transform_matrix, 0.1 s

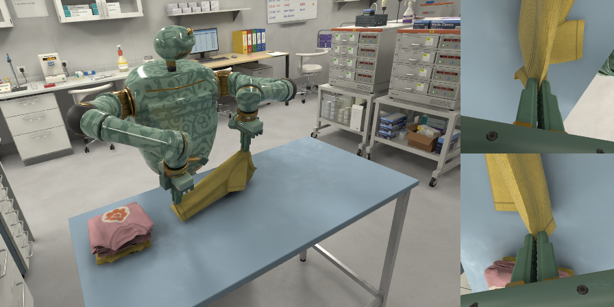R 541 -203 98, -30 0 -96, 94 18 -29, 3. L 480 93 159, -19 0 -98, -97 -18 18, 4. Base. Camera 1301 -435 606, -78 45 -43, 52 85 -7
right matrix: -0.173 0.939 -0.296 0.541 0.984 0.180 -0.003 -0.203 0.051 -0.292 -0.955 0.098; gripper: 0.003
left matrix: 0.175 -0.967 -0.185 0.480 -0.984 -0.178 0.001 0.093 -0.034 0.182 -0.983 0.159; gripper: 0.004
base: 0.000 0.000 0.000

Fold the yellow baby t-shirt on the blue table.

right matrix: -0.189 0.925 -0.330 0.535 0.980 0.198 -0.006 -0.207 0.060 -0.324 -0.944 0.105; gripper: 0.001
left matrix: 0.190 -0.960 -0.207 0.469 -0.981 -0.196 0.005 0.088 -0.045 0.202 -0.978 0.171; gripper: 0.000
